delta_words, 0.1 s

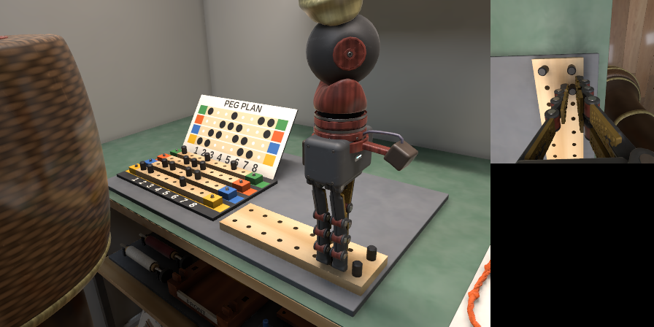R 110 333 448, 0 100 -1, -66 0 -75, 11. Camera 386, -2 39 92, 100 6 0

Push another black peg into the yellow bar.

R up 16 away 1 close 11
